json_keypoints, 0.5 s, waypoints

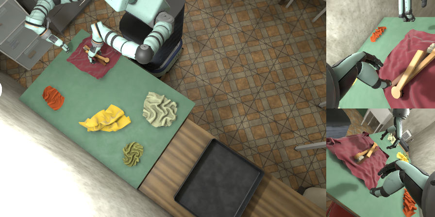R 594 -218 84, -1 0 -100, 0 100 0, 40, tips 12 13 104, 18 65 105, 3 66 105. L 530 -13 90, -6 0 -100, -100 7 6, 43, tips 13 -11 104, 18 -67 105, 3 -67 105. Base. Camera 797 667 1245, -20 -15 -97, -57 82 -1
{"right": {"points": [594.4, -218.0, 204.5, 593.7, -248.2, 84.5, 593.8, -187.7, 84.5], "thumb": [12.4, 12.7, 104.4], "index": [17.8, 65.4, 105.2], "middle": [3.2, 66.0, 105.1]}, "left": {"points": [538.1, -12.8, 209.4, 499.0, -11.1, 91.7, 561.7, -15.2, 87.6], "thumb": [12.6, -11.5, 104.5], "index": [18.0, -66.8, 105.0], "middle": [3.1, -67.3, 105.3]}, "base": [0.0, 0.0, 0.000]}

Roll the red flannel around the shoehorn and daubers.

{"right": {"points": [604.0, -210.6, 196.8, 603.5, -241.1, 76.8, 603.6, -180.2, 76.8], "thumb": [12.6, 12.7, 104.4], "index": [17.9, 66.0, 105.6], "middle": [3.2, 65.9, 105.1]}, "left": {"points": [565.1, 12.4, 211.9, 536.1, 32.9, 93.0, 586.8, -5.6, 91.0], "thumb": [12.7, -11.1, 104.4], "index": [18.0, -67.2, 105.0], "middle": [3.0, -67.3, 105.3]}}
